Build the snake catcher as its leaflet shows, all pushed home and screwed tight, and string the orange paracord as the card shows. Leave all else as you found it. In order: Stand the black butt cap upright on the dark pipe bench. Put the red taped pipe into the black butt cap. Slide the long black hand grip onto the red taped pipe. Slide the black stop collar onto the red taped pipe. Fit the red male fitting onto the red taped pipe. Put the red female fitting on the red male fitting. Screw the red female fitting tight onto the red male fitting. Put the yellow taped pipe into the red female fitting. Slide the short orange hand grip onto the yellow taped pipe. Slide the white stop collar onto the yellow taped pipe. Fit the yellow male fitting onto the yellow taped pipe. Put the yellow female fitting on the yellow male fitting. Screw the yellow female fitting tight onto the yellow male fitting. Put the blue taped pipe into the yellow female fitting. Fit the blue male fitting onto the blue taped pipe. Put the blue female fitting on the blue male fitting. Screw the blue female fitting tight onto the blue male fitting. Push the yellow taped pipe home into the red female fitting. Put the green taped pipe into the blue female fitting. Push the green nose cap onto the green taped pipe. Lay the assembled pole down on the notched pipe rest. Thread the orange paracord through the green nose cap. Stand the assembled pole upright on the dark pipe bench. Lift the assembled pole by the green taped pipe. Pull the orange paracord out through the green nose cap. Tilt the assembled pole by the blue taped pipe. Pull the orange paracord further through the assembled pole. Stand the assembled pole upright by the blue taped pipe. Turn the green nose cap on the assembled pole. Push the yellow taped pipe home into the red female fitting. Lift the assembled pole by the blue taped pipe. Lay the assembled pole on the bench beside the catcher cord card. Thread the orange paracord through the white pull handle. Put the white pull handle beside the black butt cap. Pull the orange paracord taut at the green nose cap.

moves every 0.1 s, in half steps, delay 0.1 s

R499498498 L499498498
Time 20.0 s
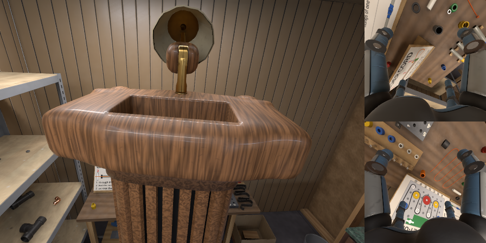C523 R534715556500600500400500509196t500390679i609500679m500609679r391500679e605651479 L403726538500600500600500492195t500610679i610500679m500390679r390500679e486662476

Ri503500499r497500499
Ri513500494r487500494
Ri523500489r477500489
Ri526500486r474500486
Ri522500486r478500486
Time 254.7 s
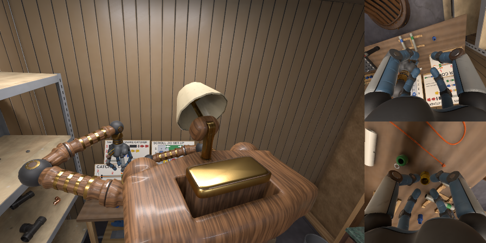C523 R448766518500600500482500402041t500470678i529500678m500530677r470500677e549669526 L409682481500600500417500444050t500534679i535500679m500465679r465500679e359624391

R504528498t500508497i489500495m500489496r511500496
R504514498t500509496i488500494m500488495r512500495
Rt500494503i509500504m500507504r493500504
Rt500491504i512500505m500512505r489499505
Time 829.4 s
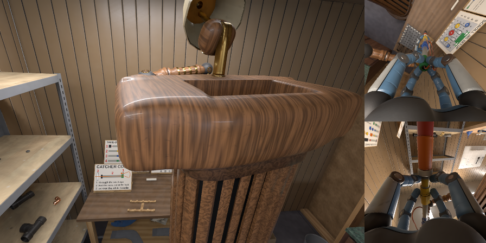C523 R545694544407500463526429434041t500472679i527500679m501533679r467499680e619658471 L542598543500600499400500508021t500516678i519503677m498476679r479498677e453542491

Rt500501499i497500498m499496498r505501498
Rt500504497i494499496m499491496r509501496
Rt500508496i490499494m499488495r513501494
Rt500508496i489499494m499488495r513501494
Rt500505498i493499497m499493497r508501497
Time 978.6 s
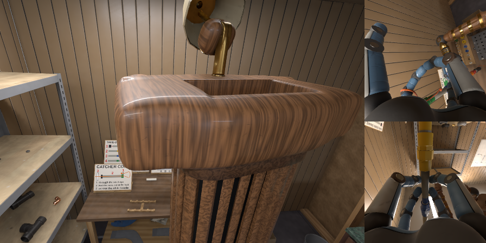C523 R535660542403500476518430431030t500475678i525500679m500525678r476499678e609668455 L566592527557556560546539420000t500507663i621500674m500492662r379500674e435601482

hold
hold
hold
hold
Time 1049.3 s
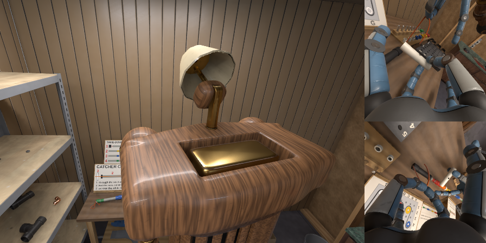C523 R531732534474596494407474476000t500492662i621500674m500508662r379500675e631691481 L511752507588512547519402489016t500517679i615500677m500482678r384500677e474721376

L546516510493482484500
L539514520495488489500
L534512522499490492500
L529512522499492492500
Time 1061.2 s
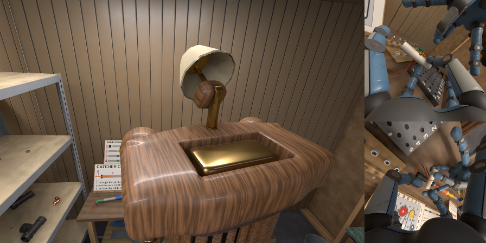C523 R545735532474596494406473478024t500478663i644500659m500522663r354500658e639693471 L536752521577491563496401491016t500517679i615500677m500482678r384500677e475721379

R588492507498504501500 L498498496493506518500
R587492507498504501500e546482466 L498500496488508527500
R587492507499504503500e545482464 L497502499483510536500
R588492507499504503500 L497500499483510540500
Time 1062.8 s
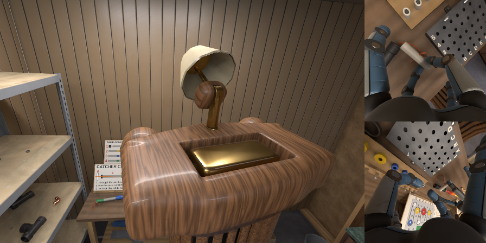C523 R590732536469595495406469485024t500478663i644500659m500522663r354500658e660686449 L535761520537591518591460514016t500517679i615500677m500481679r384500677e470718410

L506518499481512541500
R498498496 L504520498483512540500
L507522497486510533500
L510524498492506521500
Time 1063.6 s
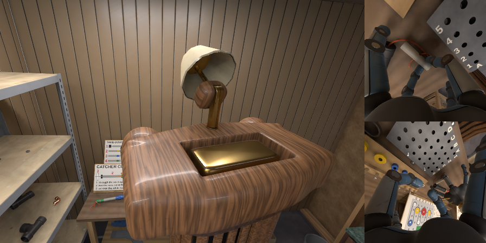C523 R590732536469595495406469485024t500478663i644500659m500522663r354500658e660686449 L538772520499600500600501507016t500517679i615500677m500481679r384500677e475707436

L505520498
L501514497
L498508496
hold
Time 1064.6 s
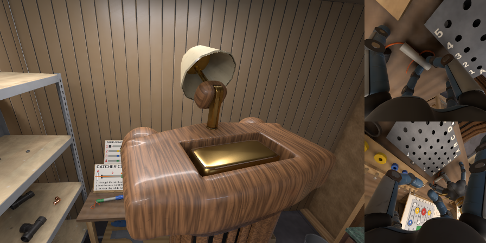C523 R590732536469595495406469485024t500478663i644500659m500522663r354500658e660686449 L539777520500600500600500507016t500517679i616500677m500481679r384500677e476707436

Lt500508500i522500486m500494501r480500488
Lt500508500i518500487m500492501r484500489
Lt500505501i512500490m500494501r488500491
Lt500501500i507500494m500498500r491500493
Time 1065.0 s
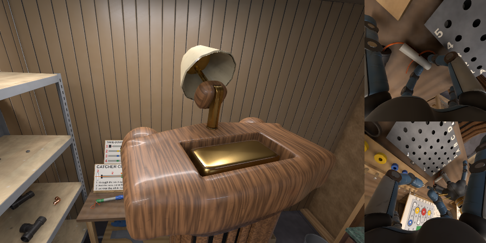C523 R590732536469595495406469485024t500478663i644500659m500522663r354500658e660686449 L539777520500600500600500507030t500525678i641500662m500476679r362500663e476707436

hold
hold
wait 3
L499492498
L499480498
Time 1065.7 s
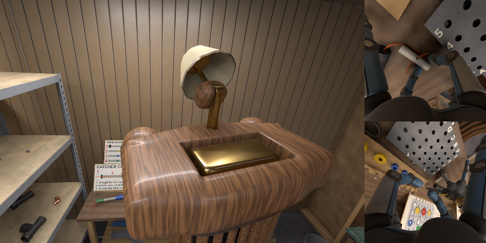C523 R590732536469595495406469485024t500478663i644500659m500522663r354500658e660686449 L539777520500600500600500507031t500525678i646500658m500475679r355500658e476707436

L498468496
L497456497
L492448497
L483444497
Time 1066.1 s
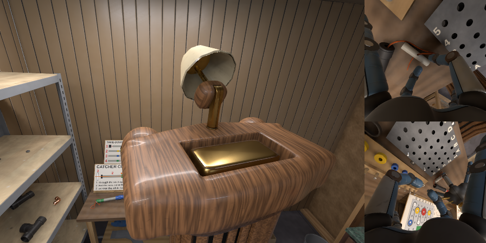C523 R590732536469595495406469485024t500478663i644500659m500522663r354500658e660686449 L539770520500600500600500507031t500525678i646500658m500475679r355500658e476707436

L479448496
L479458496
L483472497e489494509
hold
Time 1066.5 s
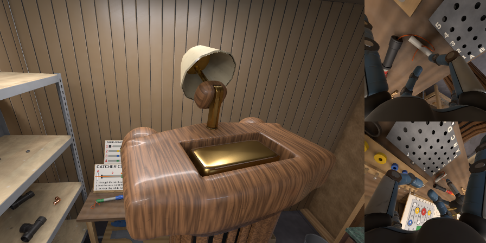C523 R590732536469595495406469485024t500478663i644500659m500522663r354500658e660686449 L535759519500600501600500507031t500525678i646500658m500475679r354500658e474708436

hold
hold
hold
Lt500502501m500498501
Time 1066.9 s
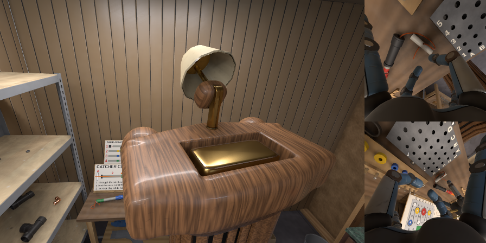C523 R590732536469595495406469485024t500478663i644500659m500522663r354500658e660686449 L534758519500600500600500507031t500525678i646500658m500475679r354500658e473707436

Lt500519506m500481506
Lt500545508m500451508
Lt500561505m500429502
Lt500563495m500433494
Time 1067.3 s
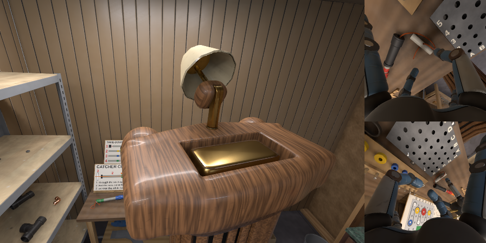C523 R590732536469595495406469485024t500478663i644500659m500522663r354500658e660686449 L534758519500600500600500507090t500555686i646500658m500446686r354500658e473707436

Lt500543492
Lt500523493
hold
hold
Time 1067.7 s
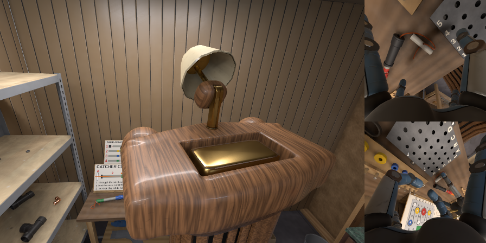C523 R590732536469595495406469485024t500478663i644500659m500522663r354500658e660686449 L534758519500600500600500507195t500609679i646500658m500392679r354500658e473707436

L480496494502500499500t500497500m500502500
L458496490504502498500t500483500m500508500
L432498489504504498500t500486500m500512500
L410498485506504499500t500490500m500512500
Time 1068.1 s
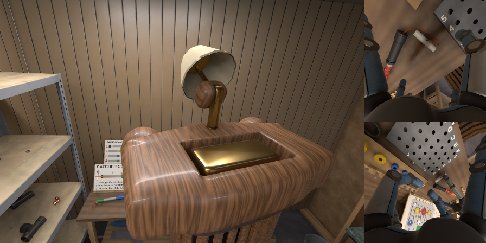C523 R590732536469595495406469485024t500478663i644500659m500522663r354500658e660686449 L528758519501600502600499506184t500600679i646500658m500396679r354500658e471709433

L398498482508504499500t500496500m500511500
L395498481506506499500t500496500m500512500
L393498482506506499500t500496500m500512500
L392500483507506501500t500494500m500512500
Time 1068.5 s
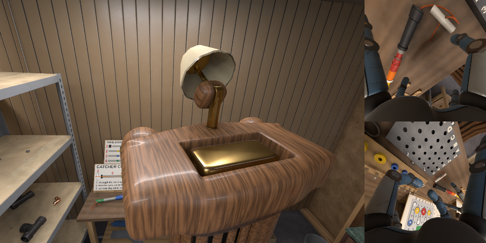C523 R590732536469595495406469485024t500478663i644500659m500522663r354500658e660686449 L505757516503600507600497501161t500592679i646500658m500411679r354500658e465715419

L392500483507506501500t500493500m500512500
L393498482507506501500t500492500m500512500
L393498482505506502500t500492500m500512500
L393498480505508502500t500492500m500512500
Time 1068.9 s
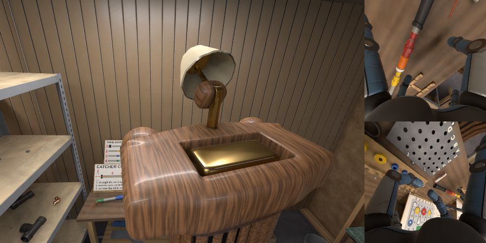C523 R590732536469595495406469485024t500478663i644500659m500522663r354500658e660686449 L482757513504599513600496496139t500583679i646500658m500425679r354500658e464719406

L392500478503508503500t500492500m500512500
L393500476502508504500t500492500m500512500
L395500475502510504500t500492500m500512500
L396500474500510504500t500490500m500512500
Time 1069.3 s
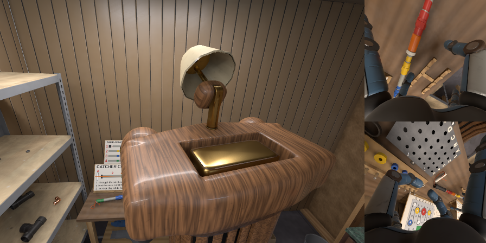C523 R590732536469595495406469485024t500478663i644500659m500522663r354500658e660686449 L458757508504599515599498489115t500573679i646500658m500439679r354500658e464720399

L396500472499510507500t500489500m500512500
L395500470499512507500t500488500m500512497
L397502469499512507500t500488500m500512492
L397502469499512507500t500487500m500511489
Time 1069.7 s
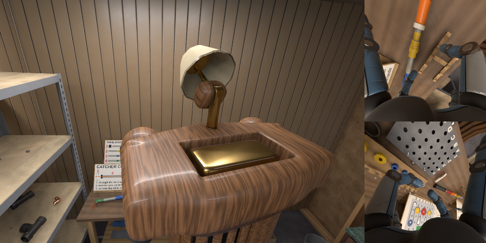C523 R590732536469595495406469485024t500478663i644500659m500522663r354500658e660686449 L435757503502599515598501480087t500560679i646500658m500454678r354500658e462720397

L397500469497512508500t500487499m500512487
L397500469497512508500t500487493m500512491
L397500469499512507500t500487488m500511495
L397500469499512507500t500489487m500510498
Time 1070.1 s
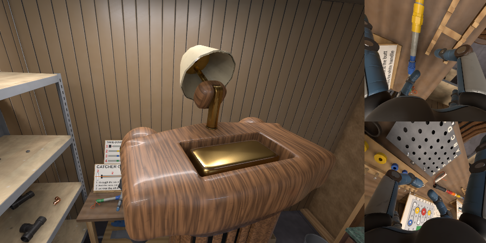C523 R590732536469595495406469485024t500478663i644500659m500522663r354500658e660686449 L412758496498599514595506470055t500543675i646500658m500469664r354500658e458720398

L396502468496512506500t500488490m500512499e460494509
L396508468495512504500t500490495m500505500
L394510468495510502500m500505500
L398514469494510501500t500496499m500503500
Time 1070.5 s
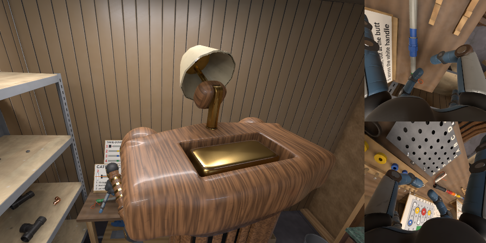C523 R590732536469595496406469485024t500478663i644500659m500522663r354500658e660686449 L385760489497599511591508459029t500528663i646500658m500479663r354500658e447718401

L400518468491510500500t500496500
L400520468491510500500t500496500
L404520471490508498500t500494500
L411520472492508497500t500494500
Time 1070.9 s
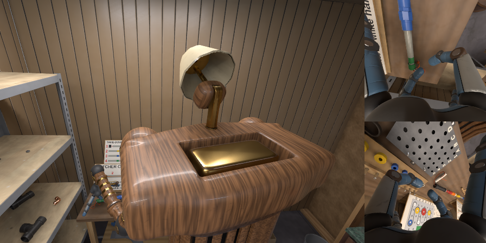C523 R590732536469595496406469485024t500478663i644500659m500522663r354500658e660686449 L366764483499600505588504453023t500524663i646500658m500482663r354500658e438715404

L431516478493506499500t500499499m500501499
L453510484496504500500t500498498i498500501m500504497r502500502
L476502491t500498500i499500500m501500500r499500500
Li501500499m500499501
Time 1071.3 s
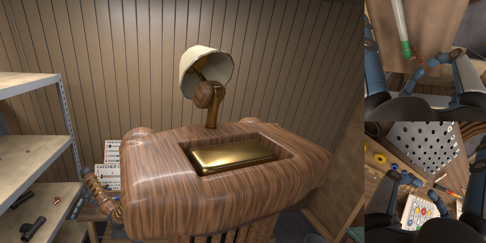C523 R590732536469595496406469485024t500478663i644500659m500522663r354500658e660686449 L352767479501600500586499449017t500520662i644500659m500484661r355500658e428710408

hold
Li501500499
hold
hold
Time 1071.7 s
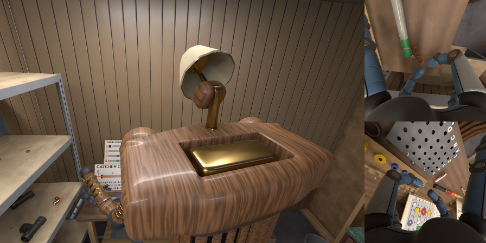C523 R590732536469595495406469485024t500478663i644500659m500522663r354500658e660686449 L352767479500600500586500449016t500518663i646500658m500482663r355500658e427710408

L500500500
hold
hold
hold
L497508499t500499499i500500501m500502499
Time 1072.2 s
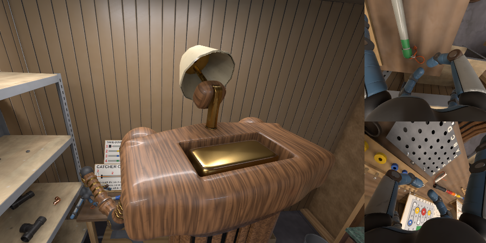C523 R590732536469595495406469485024t500478663i644500659m500522663r354500658e660686449 L352767479500600500586500449016t500518663i646500657m500482663r355500658e427710408

L495520498t500497498i497500503m500505497r502500501
L493530499t500499499i500500501m500501499r499500499
L491538500t500498499i497500503m500503498r501500500
L494544501t500497498i492500506m500505497r502500502
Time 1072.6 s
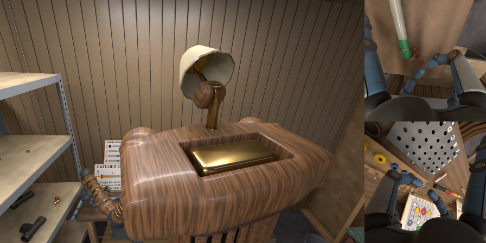C523 R590732536469595495406469485024t500478663i644500659m500522663r354500658e660686449 L351772480500600500586500449012t500516662i645500659m500485661r358500661e427710409

L497542499t500496498i492500506r506500505
L499532498t500502501i503500497m500497502r494500495
L501522497t500503503m500495504r495500495
L501512497t500503503r495500496
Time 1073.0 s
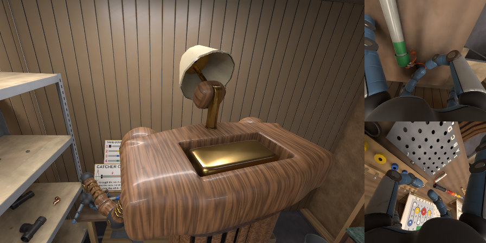C523 R590732536469595495406469485024t500478663i644500659m500522663r354500658e660686449 L350781480501600500586500449011t500516662i643500660m500485661r358500661e427709409

Lm500498502r495500496
Lr497500497
Lr496500496
hold
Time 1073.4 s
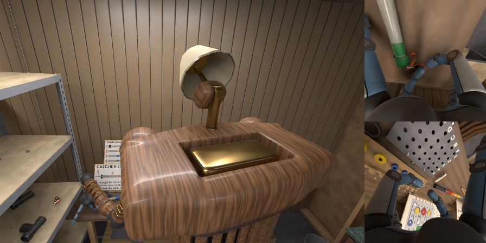C523 R590732536469595495406469485024t500478663i644500659m500522663r354500658e660686449 L350782480500600500586500449012t500516662i646500658m500484662r356500659e427709409

Lt500495501m500504501
Lt500495500
Lt500495500m500505500
Lt500495500m500505500
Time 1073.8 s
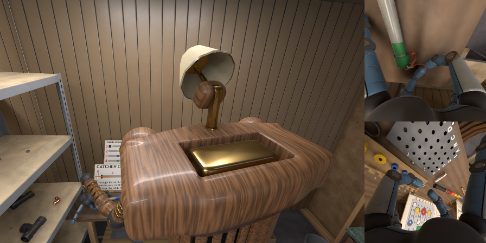C523 R590732536469595495406469485024t500478663i644500659m500522663r354500658e660686449 L350782480500600500586500449004t500512663i646500658m500488663r354500657e427709409

Lm500505500
Lt500496500m500504500
Lt500496500m500505501
Lt500495501m500506502
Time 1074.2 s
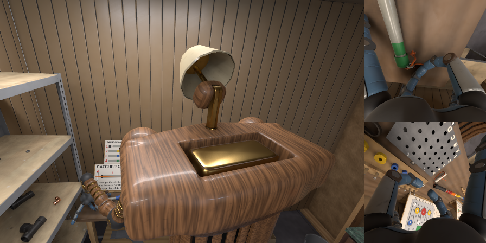C523 R590732536469595495406469485024t500478663i644500659m500522663r354500658e660686449 L350782480500600500586500449000t500507663i646500658m500492663r354500657e427709409

Lt500499500m500501500
Lt500496497i498500502m500505496r502500502
Lt500494495i493500506m500508494r507500506
Lr508500506
